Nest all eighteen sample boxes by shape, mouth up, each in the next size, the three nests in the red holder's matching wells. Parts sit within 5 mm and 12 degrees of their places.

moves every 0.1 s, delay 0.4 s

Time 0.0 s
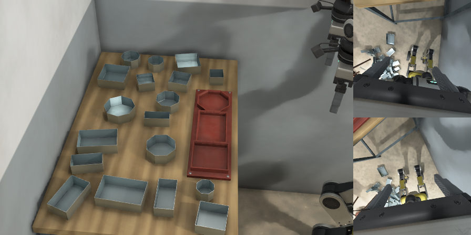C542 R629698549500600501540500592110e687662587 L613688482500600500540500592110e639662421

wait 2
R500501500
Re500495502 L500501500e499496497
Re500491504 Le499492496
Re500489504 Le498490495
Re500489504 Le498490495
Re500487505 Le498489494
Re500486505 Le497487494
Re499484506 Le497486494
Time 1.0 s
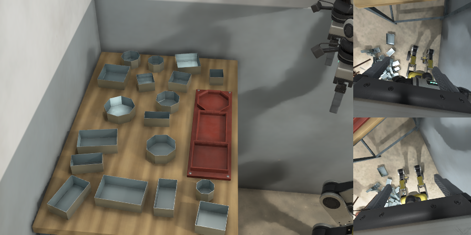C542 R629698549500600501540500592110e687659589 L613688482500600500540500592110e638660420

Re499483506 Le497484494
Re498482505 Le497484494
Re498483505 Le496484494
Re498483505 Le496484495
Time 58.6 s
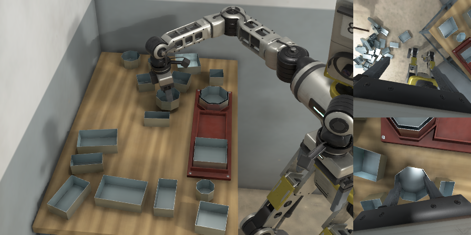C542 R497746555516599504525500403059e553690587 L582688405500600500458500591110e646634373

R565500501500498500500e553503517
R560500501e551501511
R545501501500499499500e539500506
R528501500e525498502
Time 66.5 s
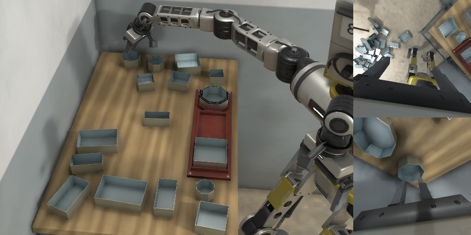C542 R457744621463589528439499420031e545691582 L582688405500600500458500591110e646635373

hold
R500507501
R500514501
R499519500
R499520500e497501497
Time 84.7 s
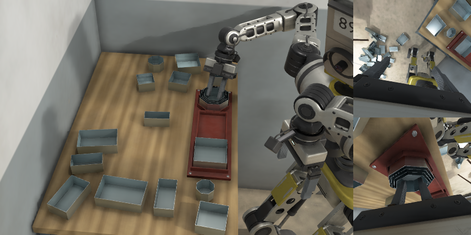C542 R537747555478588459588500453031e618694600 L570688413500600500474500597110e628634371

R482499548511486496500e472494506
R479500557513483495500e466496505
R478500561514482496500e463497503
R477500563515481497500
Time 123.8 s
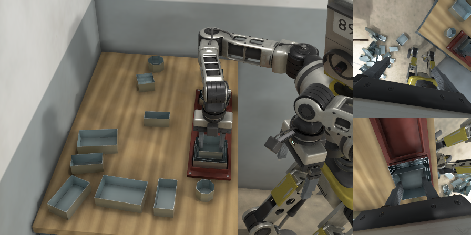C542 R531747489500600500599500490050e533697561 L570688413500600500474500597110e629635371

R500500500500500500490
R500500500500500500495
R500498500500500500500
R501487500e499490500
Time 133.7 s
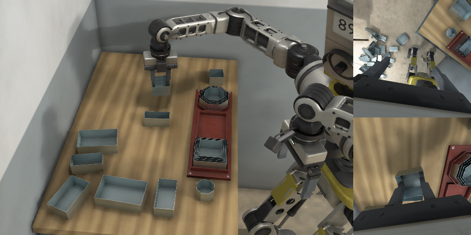C542 R493737551499600500599501511040e555691589 L570688413500600500474500597110e629635371

R532500445500505499500
R532500445500505499500
R532501445499505500500
R532501446499505500500e473498469
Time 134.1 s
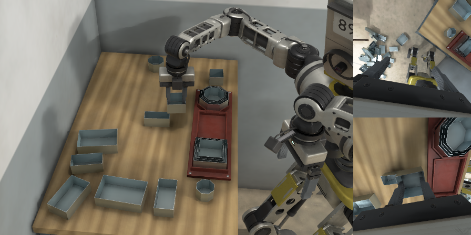C542 R507737528499600500600501503040e551691585 L570688413500600500474500597110e629635371

R531500449499505499500
R528499453500505499500
R521500465
R513500478500502500500
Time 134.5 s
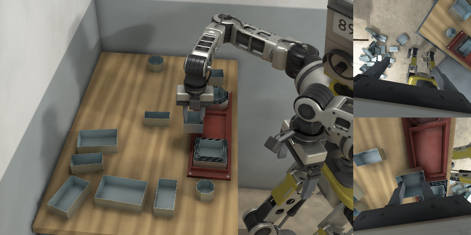C542 R521738505499600500600501495040e541692574 L570688413500600500474500597110e629635371

R506500491
hold
R500500500
hold
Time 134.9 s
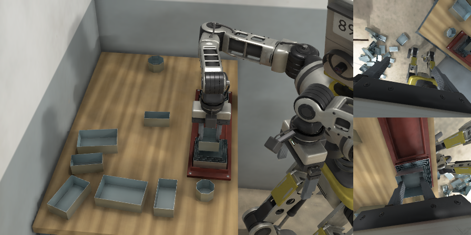C542 R530737490500600501600501490040e532691561 L570688413500600500474500597110e629635371

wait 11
R500504500499500500500
R500509501
R500517501
R500522500
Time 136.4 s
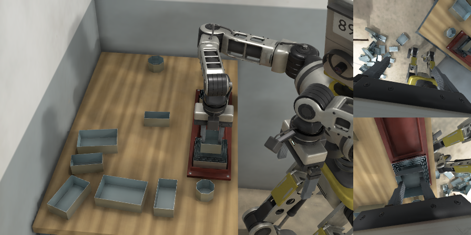C542 R531737489500600500600500490040e532691561 L570688413500600500474500597110e629635371

R500522500
R500518500
R500511500
R500506500500500500490
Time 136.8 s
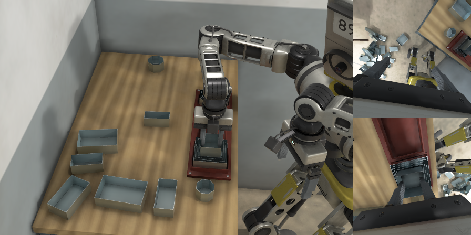C542 R531744489500600499600500490040e533695562 L570688413500600500474500597110e629635371

R500502500500500500490
R500500500500500500490
R500500500500500500495
hold
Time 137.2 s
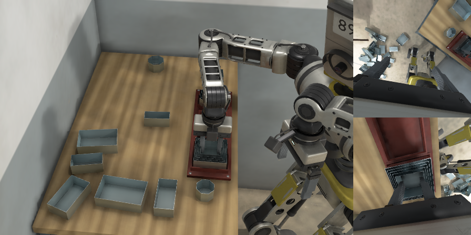C542 R531750489500600499600500490038e533697562 L570688413500600500474500597110e629635371

hold
R500498500
R500487500
R500476501500500500490
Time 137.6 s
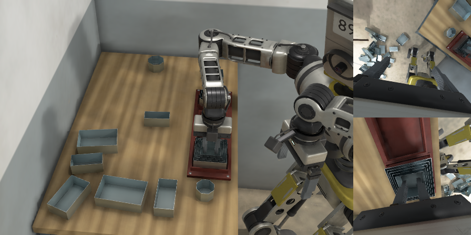C542 R531750489500600499600500490025e533697562 L570688413500600500474500597110e629635371

R501479508
R502489519
R504496536
R506499551500499500500
R507500560500498500500e547494555
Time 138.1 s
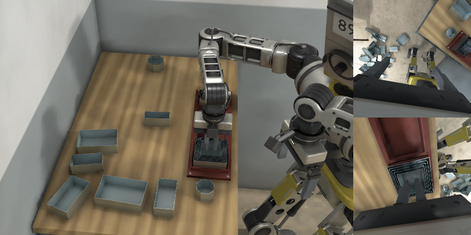C542 R531743490500600499600500490015e533694563 L570688413500600500474500597110e629635371

R508500564
R508500564501499499500
R508501565501498499500
R508501565
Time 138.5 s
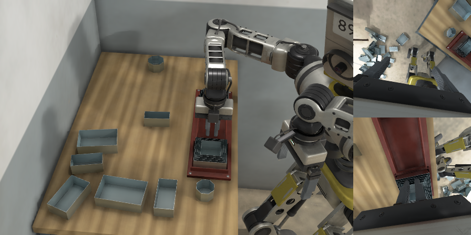C542 R533742507500600499600500491015e547693582 L570688413500600500474500597110e629635371

R508500565500499500500
R507500565e566495514
R507500565501499500500
R507500565501498500500
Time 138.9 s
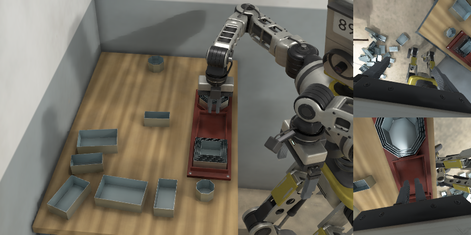C542 R536742535500600499600500494015e576690599 L570688413500600500474500597110e629635371

R508500565501498500500
R507502562e535499497
R506503556501499500500e525501497
R505504542e513499497
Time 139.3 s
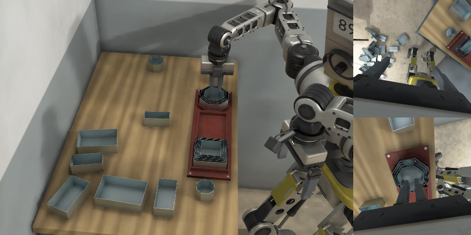C542 R539742563500600499600500495015e602688603 L570688413500600500474500597110e629635371

R503504527501499500500e506499498
R501502512e503501499
Le500497500
R500500500e500499500
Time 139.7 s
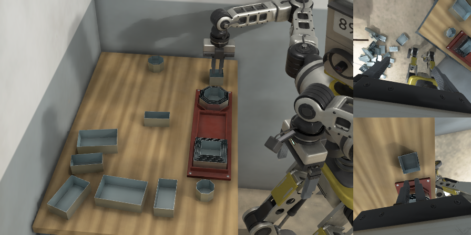C542 R542743588500600499600500497015e614687601 L570688413500600500474500597110e629635371

Re498502500
hold
hold
R500508500
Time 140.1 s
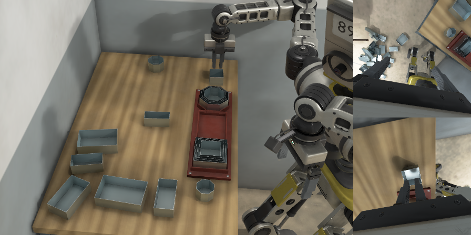C542 R543743593500600500600500497015e615686601 L570688413500600500474500597110e629635371

R500516501
R500521501
R499522500
R500518500
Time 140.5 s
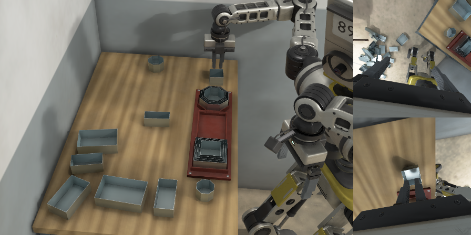C542 R543744593500600500600500497015e614687601 L570688413500600500474500597110e629636372

R500512500500500500526
R500506500
R500502500
hold
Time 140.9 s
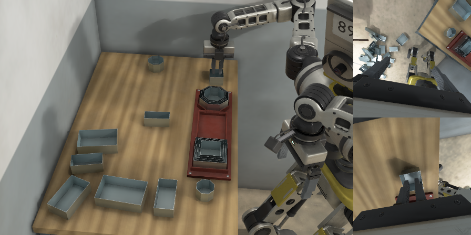C542 R542753593500600500600500497015e613687601 L570688413500600500474500597110e629636372

hold
hold
hold
hold
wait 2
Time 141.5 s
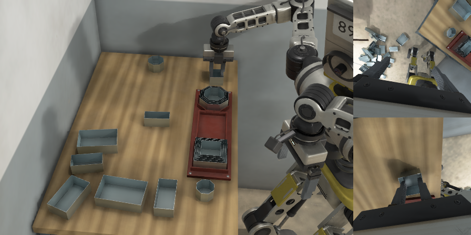C542 R543755593500600500600500497030e613687601 L570688413500600500474500597110e629636372

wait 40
R500501500
R500494500
R500485499
R500474494e504504500
R498467486
R496467470
R495472454500501500500
R493483442
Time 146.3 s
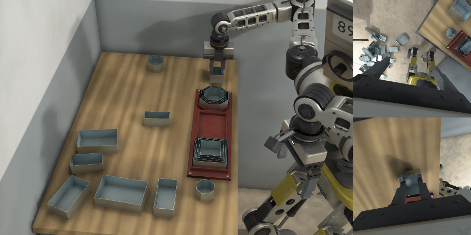C542 R543748592500600500600500497030e614687601 L570688413500600500474500597110e629636371

R492494436500501499500e460505504
R492500434499501499500
R492500433499502500500
R493500433
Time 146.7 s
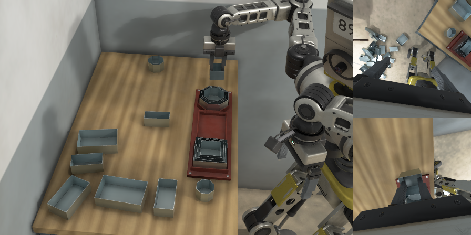C542 R540737574499600500600501496030e607687602 L570688413500600500474500597110e629635371

R493501433500501500500
R492500433499502500500
R492500433e428508464
R492500433499502500500e432505455
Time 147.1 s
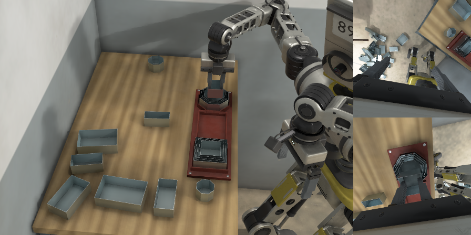C542 R537737546500600500600500494030e583690601 L570688413500600500474500597110e629636372

R492500434e438505447
R492500436500501500500e447504445
R493500441e458502446
R494499456499501500500e473500458
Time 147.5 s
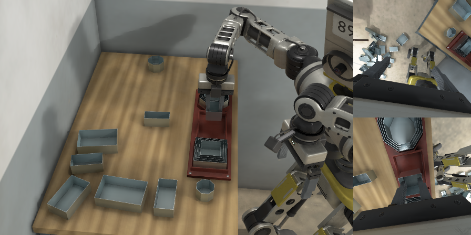C542 R534737517500600500600500492030e552693586 L570688413500600500474500597110e629636372

R496500473 Le500499500
R498500488
hold
hold
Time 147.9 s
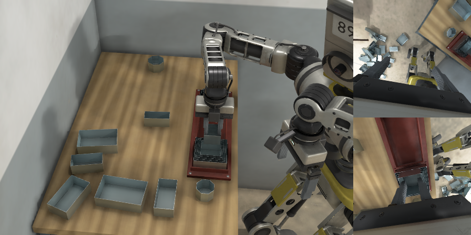C542 R532737493500600501600500491030e534694564 L570688413500600500474500597110e629637372

hold
hold
hold
hold
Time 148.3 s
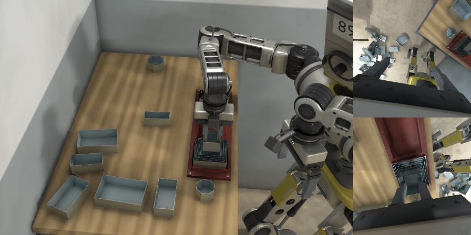C542 R531737489500600500600500491030e532694561 L570688413500600500474500597110e629636372

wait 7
R500504499500501500500
R500509499
R500517500
R500522500
R500522500
R500517500
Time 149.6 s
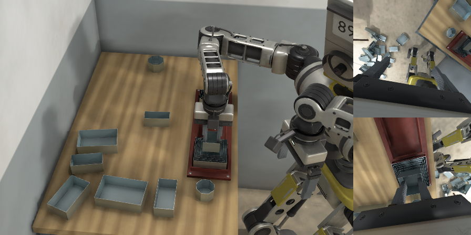C542 R531738489500600500599500490030e532695561 L570688413500600500474500597110e629636372

R500511500
R499506500501500501490
R500503500501500500490
R500501500500500500490
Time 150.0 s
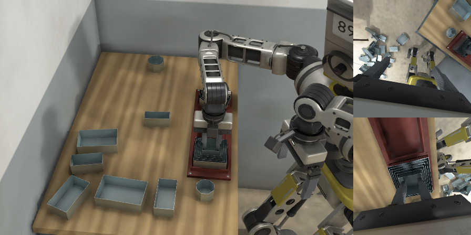C542 R531747489500600500599500490030e533699562 L570688413500600500474500597110e629636372

R500500500500500500495
R500497500
R500486500
R500476501
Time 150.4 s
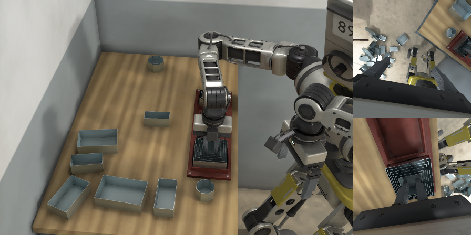C542 R531749489500600500599500490018e533699561 L570688413500600500474500597110e629636372

R497479508500499500500
R493489518500498500505
R487496534501495500500
R482499548502493500500
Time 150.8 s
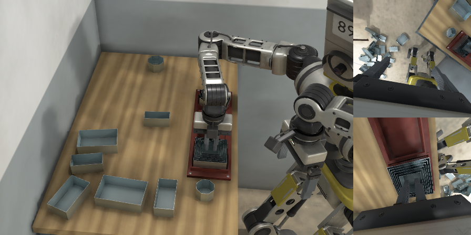C542 R531743489500600500599500490015e533697561 L570688413500600500474500597110e629636372

R479500557503492500500
R477500561503492500500
R477500562503492500500
R477500562503491500500
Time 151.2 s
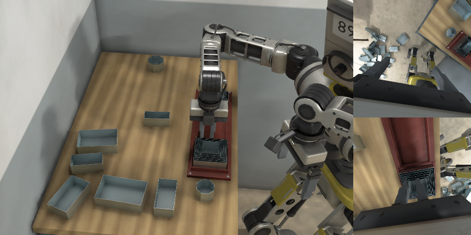C542 R526740503500600502600500496020e539695573 L570688413500600500474500597110e629636372

R477500562503491500500
R477500561503491501500
R477500561503491501500
R477500562503491501500
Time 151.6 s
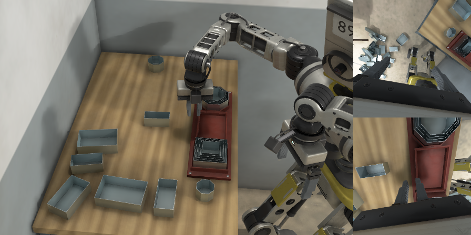C542 R516740529500600505600500509020e554694587 L570688413500600500474500597110e629636372

R477500562503491501500
R477499562503491501500
R476499561503491501500
R476500561503491501500
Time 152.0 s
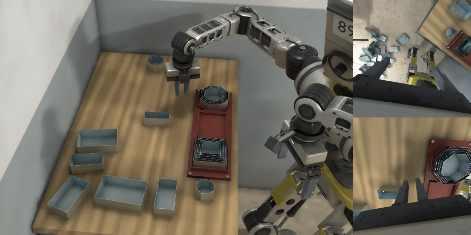C542 R506740556498600509598500521020e565693594 L570688413500600500474500597110e629636372

R477501561503491501500
R477501561503491502500
R477503558503492502500
R478506553502492501500e482500491
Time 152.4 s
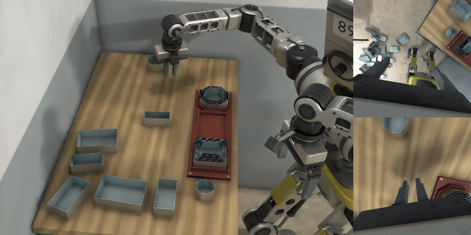C542 R496740583496599512594500534020e567693596 L570688413500600500474500597110e629636372

R483509539502494501500e484499491
R489508524502496501500
R494505511
hold
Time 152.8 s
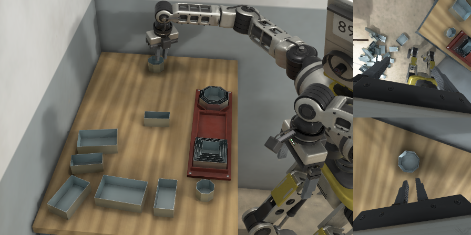C542 R487742608493599514589500545020e562693593 L570688413500600500474500597110e629636372

hold
hold
hold
hold
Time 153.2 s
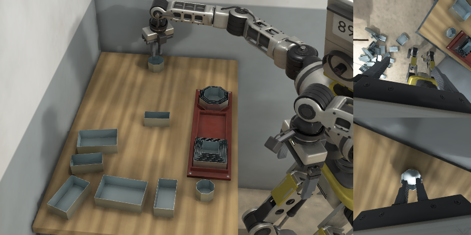C542 R484744615492599515588500548020e559693591 L570688413500600500474500597110e629636372

R498507499500500501500
R498515498500499501500
R498520499
R499520500
R499516500
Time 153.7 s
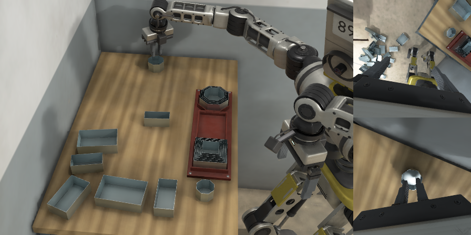C542 R484744614492598515588500548020e559694591 L570688413500600500474500597110e629636372

R500511499500500500528
hold
R500502500
hold
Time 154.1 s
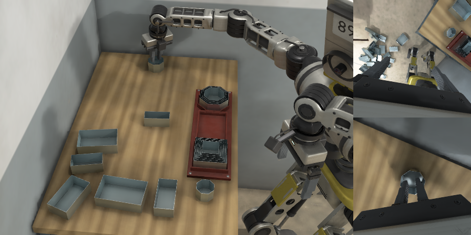C542 R483753614491598515587500549020e559696591 L570688413500600500474500597110e629636372

hold
hold
hold
hold
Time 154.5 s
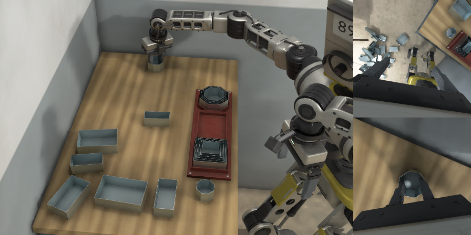C542 R483754614491598515587501549037e559696591 L570688413500600500474500597110e629636372

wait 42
R500500500
R500493500
R501484500
R504473497500502500500
R508467491500505500500
R518466481500510500500
R528470470499514500500
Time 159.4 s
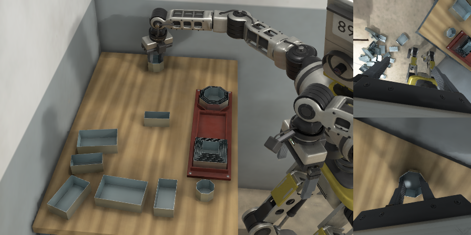C542 R483751614491598515587500549037e559695591 L570688413500600500474500597110e629636372

R536481463499518500500
R540494458500521499500
R541500456500522499500
R542501456499522499500
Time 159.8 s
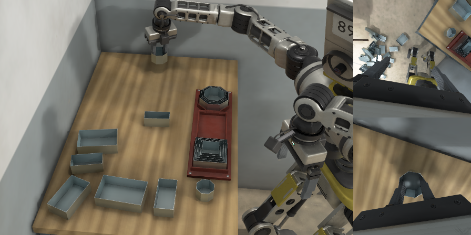C542 R490738606493598516593501537037e566692595 L570688413500600500474500597110e629636372

R542501456498522499500
R542501456499522499500
R541501456499522499500
R541501457499522499500
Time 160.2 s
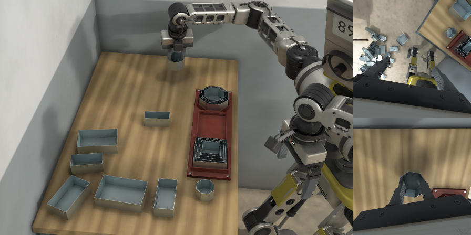C542 R508736588498598518600501506037e577691600 L570688413500600500474500597110e629636372

R540501458499521499500
R536501462499519499500e501502501
R527501471499515499500e498503501
R517501481499509499500e497502500
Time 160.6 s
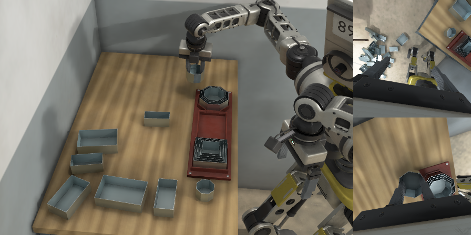C542 R525736570503598517597501474037e583690601 L570688413500600500474500597110e629636372

R508500491499504500500e498501500
R503500497
hold
R500501500500500499500
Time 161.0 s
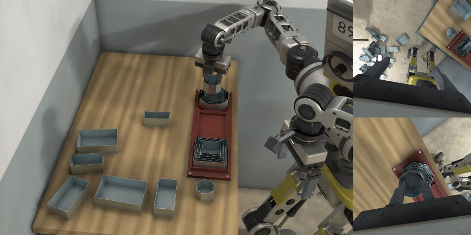C542 R537736558507599516589501454037e583690601 L570688413500600500474500597110e629636372

hold
hold
hold
hold
